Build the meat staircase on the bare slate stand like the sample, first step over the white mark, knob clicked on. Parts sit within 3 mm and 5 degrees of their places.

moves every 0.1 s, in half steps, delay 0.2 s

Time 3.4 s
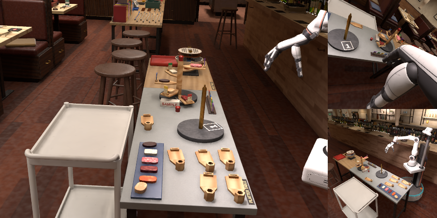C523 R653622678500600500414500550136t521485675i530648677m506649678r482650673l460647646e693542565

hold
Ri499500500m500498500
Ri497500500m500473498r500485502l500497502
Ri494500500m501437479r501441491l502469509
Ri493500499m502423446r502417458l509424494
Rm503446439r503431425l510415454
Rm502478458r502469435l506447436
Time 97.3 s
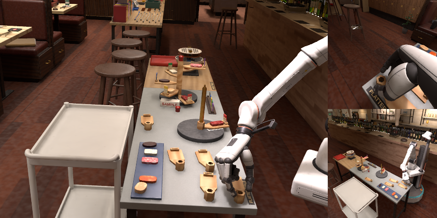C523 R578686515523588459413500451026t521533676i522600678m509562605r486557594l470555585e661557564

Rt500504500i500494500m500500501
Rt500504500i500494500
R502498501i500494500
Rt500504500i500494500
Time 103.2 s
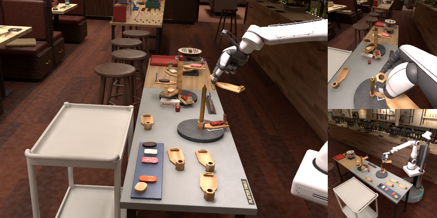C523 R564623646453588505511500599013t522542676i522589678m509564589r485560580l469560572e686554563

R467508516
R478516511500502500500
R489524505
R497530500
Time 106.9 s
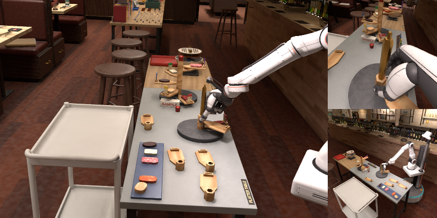C523 R555675651454589505512500599026t521533676i522600678m509561605r486557591l469556583e659558577

R511492498
R527478497
R538466495
R542464493
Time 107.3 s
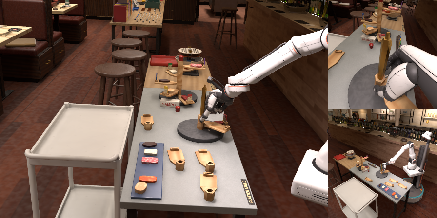C523 R556674650454589505512500599026t521533676i522600678m509561605r486557594l470556585e660558576

R535470502500494497500t500504501i500494500
R526482516499486494500t500510501i500488500
R517492529500480490500t500511500i500487500
R512496538499474487500t500502499i500498499
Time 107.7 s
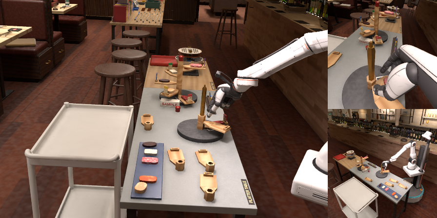C523 R564667650455589504509500600023t521535677i522597678m509561605r486557594l470556585e669556572

R507498542500470486500t501508498i501492498m500501499r500500498l500500499
R507498542502472487500t500501500i500497500m500500501r500500501l501500500
R505498538504474488500t500502501i500498501r500500501
R505498535502476490500t499501501i499500501m500500501r500500501l500500501
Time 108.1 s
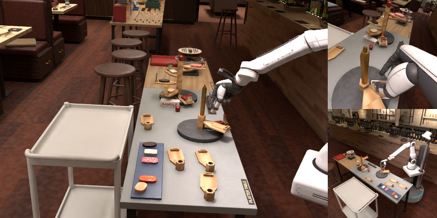C523 R567667658464593496489500599008t522545676i523586677m509562605r486557593l470556584e669556574

R506500536504476488500t500505499i500494499m500500499r500500499l500500499
R506500536505474489500t501516495i502484495m500500496r500500496l500500497
R506500536505474489500t500501500i500501500m499500500r499500500l501500500
R506502541505474489500m500500501r500500501l500500501
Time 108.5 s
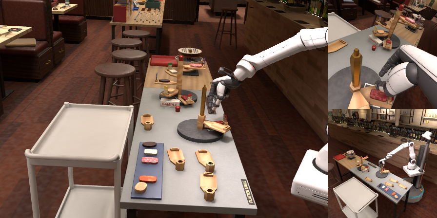C523 R568668666475597491468500595000t522551675i523579677m509562604r486557593l470556583e666557580

R505504542507472490500
R505504545508470489500
R507502549509468487500
R508502552511468488500
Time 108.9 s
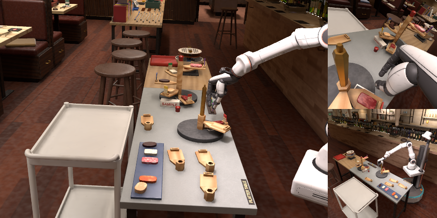C523 R569669675485598491451500587004t521548676i522584678m509562605r486557593l470555584e663559585

R508504555511468488500
R509504557512468489500
R509504560512466489500
R509504560513466492500
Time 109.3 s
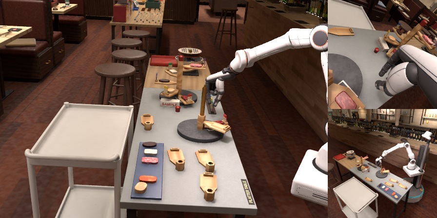C523 R571670687496600496431501573004t521548677i522584678m509562605r486557593l470555584e659563594

R510506566513466492500
R511506568515468493500
R511506571516468494500
R511504571516466494500
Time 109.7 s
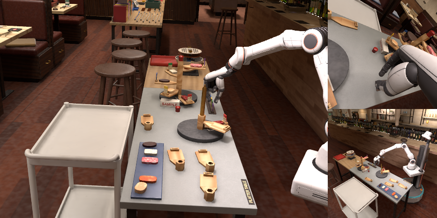C523 R573671701504600505415501552004t521548677i522584678m509562605r486557593l470556584e656568604

R511506571516466494500
R511508568515468496500
R512510570517468497500
R510510566516468499500
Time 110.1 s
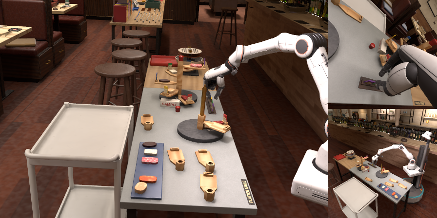C523 R575673718506598518404501529004t521548677i522584678m509562605r486557593l470556584e654576615

R510510556514472500500
R507510539512480501500
R505508521507490500500
hold
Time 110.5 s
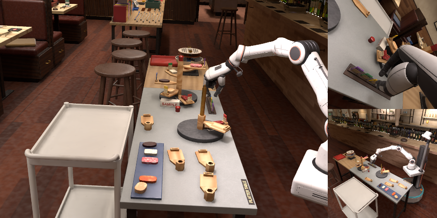C523 R577676733502596530400500506004t521548677i522584678m509562605r486557593l470556584e653588627

R500498500
hold
hold
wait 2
R501496496
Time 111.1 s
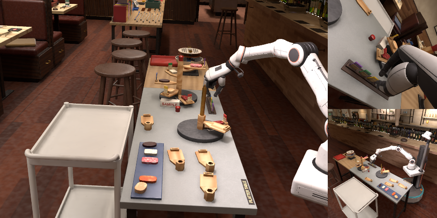C523 R577676734501595531400500504004t521548677i522584678m509562605r486557593l470556584e653589628

hold
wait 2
R500514497
R500530497
R500534497
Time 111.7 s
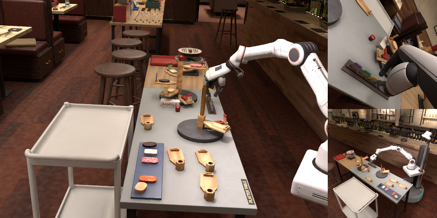C523 R577676734501595531400500504004t521548677i522584678m509562605r486557593l470556584e653588628

R501524498t500503500i500498500
R502516497t500505500i500496500
R502512497t500505500i500495500
Rt500505500i501495500
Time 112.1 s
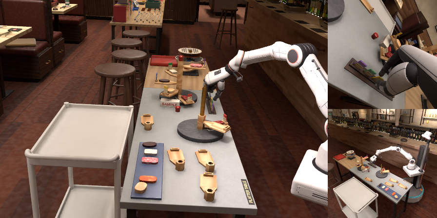C523 R577683734502595531400500504003t521548677i522584678m509562605r486557593l470556584e652590629

Rt500504500i501495500
R500498497t500504500i501495500
Rt500505500
Rt501506498i501494498m500500499r500500499l501500499
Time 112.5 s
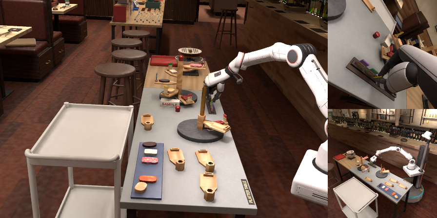C523 R577685734501595531400500504000t521554677i523578679m509562605r486557593l470556584e652590629

R501498498t501513495i502486494m500500496r500500496l501501496
Rt502519492i503480491m500500495
Ri503481492m500500495r500500496l501501496
Rt502519493m500500495r500500496l501501497
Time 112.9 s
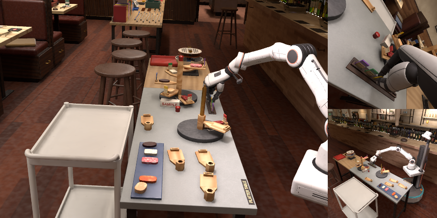C523 R577685734501595531400500504000t521556677i523576678m509562604r486557592l470556583e652590629

Rm500500496r500500496l501501497
R501494498m500500496r500501496l500501497
R501478498m500500496r500501496l500500497
R504458498501500498500m500500496r500501496l500501497
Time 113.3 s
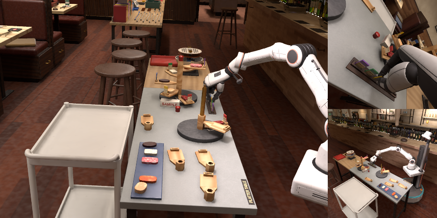C523 R577685734501595531400500504000t521557676i523576678m509562597r486557586l470557578e652590629

R516438491502502497500m500500496r499501496l500501497
R528428481502506497500
R548434463503512495500m500501497r499502498l500501498
R563450444506516492500
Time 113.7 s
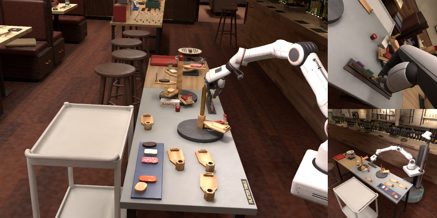C523 R578677733503595532400501505000t521557676i523576678m509562592r486558582l470558574e653587627

R567466425505518489500
R559478412504518488500m500501499r500502499
R547486401504518488500
R536488396504516488500
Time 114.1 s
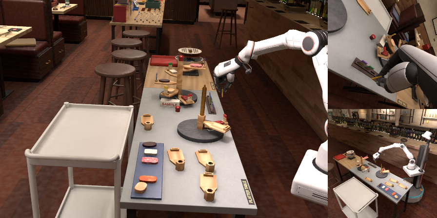C523 R591666723510593535401505516000t521557676i523576678m509563590r486560580l469560572e661571611

R526490393502514490500
R516492389500514490500
R507492388500514490500
R497492388500512490500
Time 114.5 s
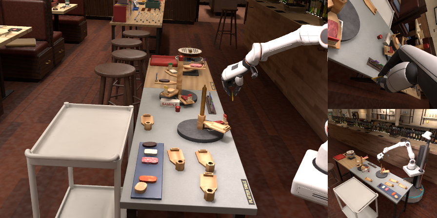C523 R600663701521591536405510528000t521557676i523576678m509564589r486561579l469560572e668560591

R489492390500512490500
R482492390500512490500
R476492391500512490500
R470494393499512492500
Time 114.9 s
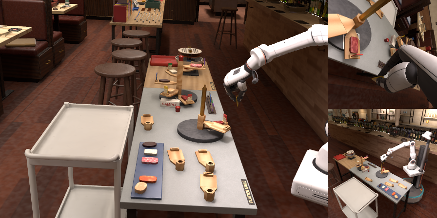C523 R601661677529589535409515538000t521557676i523576678m509564589r486561579l469560572e674555575

R463496396499512492500
R458498400500514490500
R449500401500516490500
R443504407499518487500
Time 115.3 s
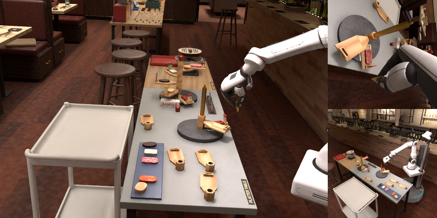C523 R595660654537587533413520546000t521557676i523576678m509564589r486561579l469559572e679554567

R440514419499522484500
R439524433499524484500
R456528462498520486500
R475526487497514490500
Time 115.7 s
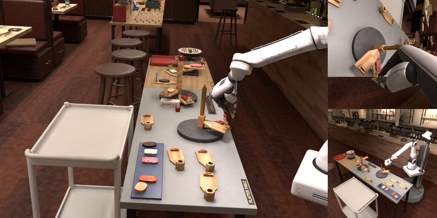C523 R582661632550582527424527559000t521557676i523576678m509564589r486561579l469559572e665556570

R491516499498508496500
hold
hold
hold
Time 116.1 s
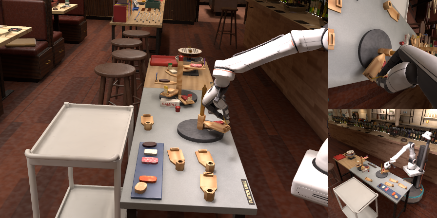C523 R578665629558579522432532566000t521557676i523576678m509564589r486561579l469559572e656559572

hold
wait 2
R503500502
hold
hold
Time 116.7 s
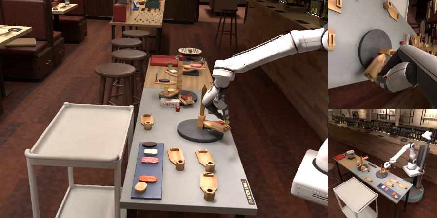C523 R578665629557579522432532566000t521557676i523576678m509564589r486561579l469559572e656559572

hold
R503500500502500501500
R503504500504500505500
R503506500506500509500
R503506500505500511500
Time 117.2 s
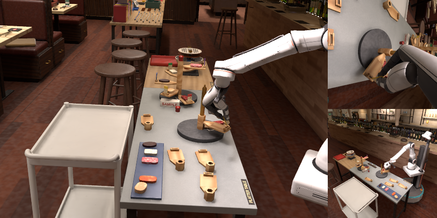C523 R578666629556580522431530566000t521557676i523576678m509564589r486561579l469559572e657558572

R504506498504502508500
R503506500504502505500
R502508501
R503506502
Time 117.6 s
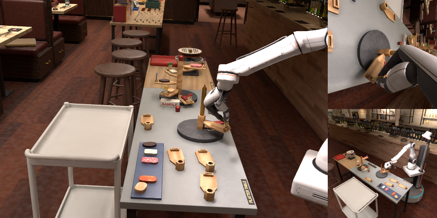C523 R578668629552582524430524568000t521557676i523576678m509564589r486561579l469559572e659558571

R503504502
hold
R503500500
hold
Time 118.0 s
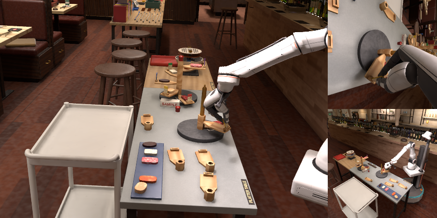C523 R578669629552582525430523568000t521557676i523576678m509564589r486561579l469559572e659558571

hold
hold
R500498503500498503500
R500498500503498507500
R503498495506498509500
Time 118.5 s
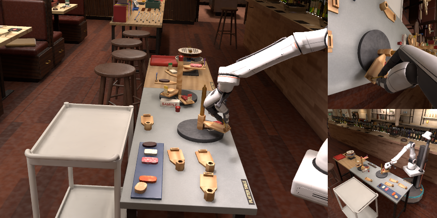C523 R578669629552582525430523568000t521557676i523576678m509564589r486561579l469559572e659558571

R507496490511496512500t504518494
R508496489513496516500
R512498489512496521500
R515498493508496523500
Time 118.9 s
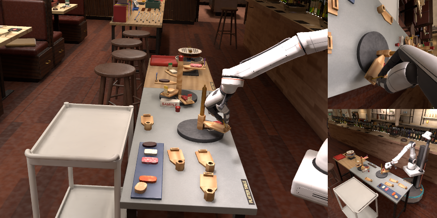C523 R578669629546584530427516567000t521557676i523576678m509564589r486561579l469559572e663557569

R517498497503496524500
R519498501496496527500
R518500505490496525500
R516502509483496520500
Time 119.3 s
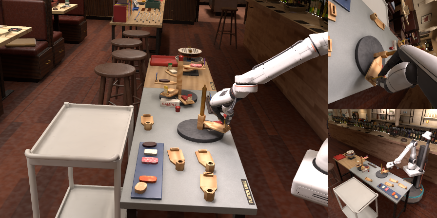C523 R579669627530588537424499565000t521557676i523576678m509564589r486561579l469559572e673555567

R510502510482498515500
R506504509490500508500
R502504504496500502500
R502504501
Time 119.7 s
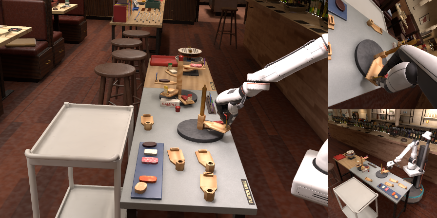C523 R581670628515595528423494564000t522557676i523576678m509564589r486561579l469559572e683554564

hold
R502500501
hold
hold
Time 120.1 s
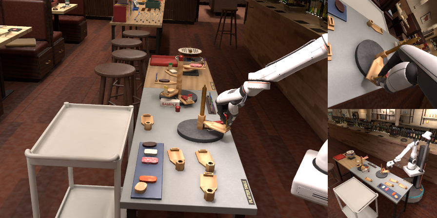C523 R582671629514595526423494564000t522557676i523576678m509564589r486561579l469559572e683554564

R502502501t502510497i502490497
Rt500501500i500499500
Rt500499500i500501500
Rt500499500i500501500
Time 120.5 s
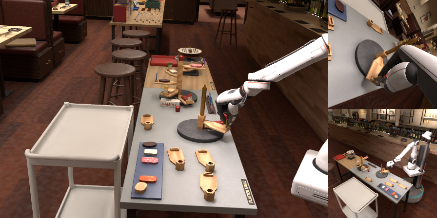C523 R582671629514595526423494564000t521557676i523576678m509564589r486561579l469559572e683554565

Rt501498499i500502499
Rt500498500i499502500
Rt500493500i499507500m500500503r500499502l500499502
Rm500498510r500497509l501497508
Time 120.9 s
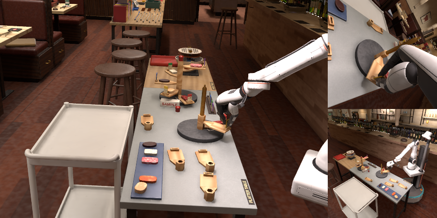C523 R582671629514595526423494564000t521554676i523578678m509564589r486561579l469559572e682554565

Rt500496500m500499507r500499507l500498505
Rm499499509r500499504l501497505
Rm499499507r500498505l501498504
Rm500498506
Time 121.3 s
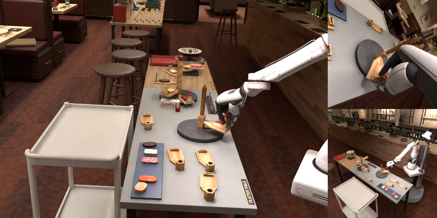C523 R582671629514595526423494564004t521548676i522585678m509562597r486559586l469557578e682554565

Rm500500503r500498504
Rm500501502r500500503l501500502
hold
R501484498l500501502
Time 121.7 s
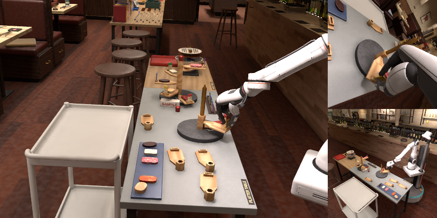C523 R582671629514595526423494564004t521548676i522585678m509561604r486556592l470555582e682554565

R501466498t500498500i499502500
R490468483t500492500i499508500
R476484464498498499500t500487500i499513500
R459500440498496499500t500487500i499513500
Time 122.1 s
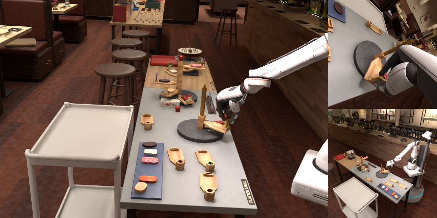C523 R581667628514595526423494564006t521547676i522586678m509562605r486557593l470555584e685554564

R445506422498494499500
R438508415498494499500
R434510413497494500500
R433512414497492500500i500501500
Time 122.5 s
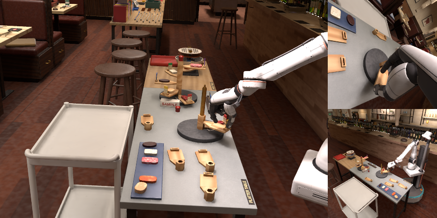C523 R571667614514595526421495561026t521533676i521599678m509562605r486557593l470556584e681554565

R432512416497492500500
R430512415497492500500
R432510419496492499500
R429510421494490501500
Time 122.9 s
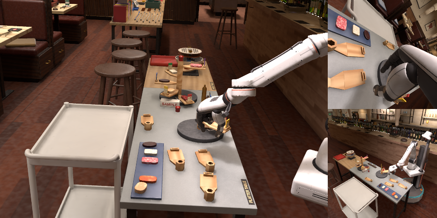C523 R556669595513596526418495557028t521532676i521600678m509562605r486557593l470556584e669555565

R429512424496490502500
R427512422496490502500
R426510421496490502500
R426510424497490500500
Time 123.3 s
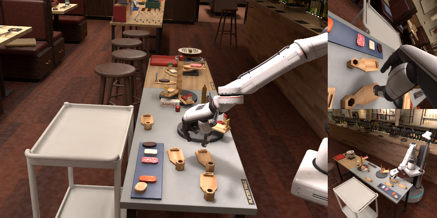C523 R540672577512596526414497552028t521532676i521600678m509562605r486557593l470556584e655559561

R426510424497490500500
R425510423496490502500
R426510424496490502500
R428510425496490502500
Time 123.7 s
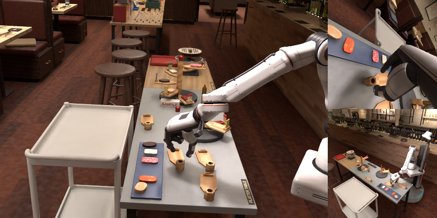C523 R521675557511596525411499545028t521532676i521601678m509562605r486557593l470556584e637568553

R429510424496490502500
R427510422496490502500
R429512421496490502500
R432512426498492503500
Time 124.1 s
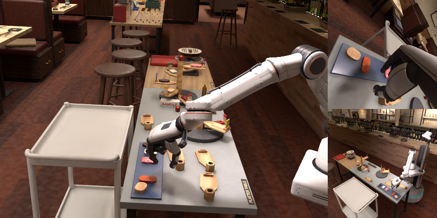C523 R507677541510597524408500539028t521532676i521601678m509562605r486557593l470556584e627576548

R437512426498492503500
R451512444498494503500
R468510463498496503500
R483504483
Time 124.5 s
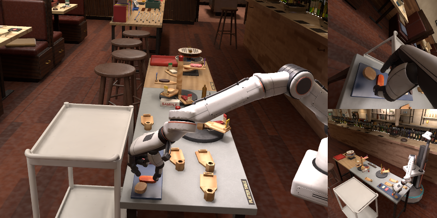C523 R493681525509597524406501534028t521532676i522601678m509562605r486557593l470556584e615591540

R495500497499498502500
hold
hold
hold
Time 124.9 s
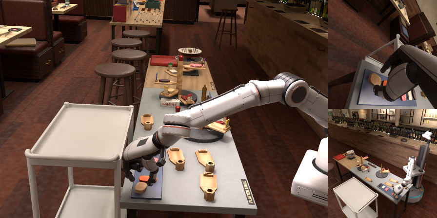C523 R489682521508597523405500532028t521532676i522601678m509562605r486557593l470556584e612598537

R502496501
hold
R502494501
hold
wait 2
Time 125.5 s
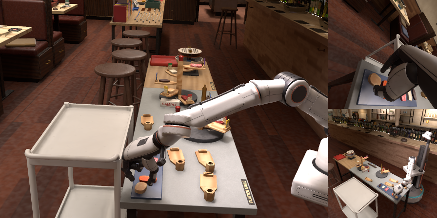C523 R489682521508597523405500532028t521532676i522601678m509562605r486557593l470556584e612597537

R503512500
R504526501500498500500
R504528501
R504520501t500502500i500497500
